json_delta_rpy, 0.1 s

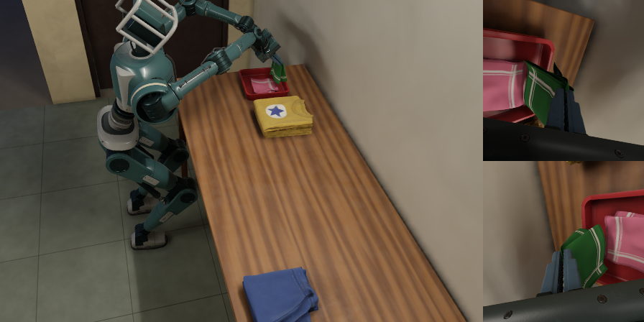R 669 98 166, 67 -1 -74, -74 -8 -67, 4. L 668 193 151, 66 -17 -73, 75 1 67, 2. Base. Camera -31 -1667 1384, 21 67 -71, 97 -25 5

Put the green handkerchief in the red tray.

{"right": {"position": {"x": -1.1, "y": 1.0, "z": -5.1}, "rotation": {"roll": -0.3, "pitch": 0.1, "yaw": -1.4}, "grip": 0.06}, "left": {"position": {"x": 1.2, "y": 0.8, "z": -4.7}, "rotation": {"roll": -0.3, "pitch": -0.4, "yaw": -1.5}, "grip": 0.00}}
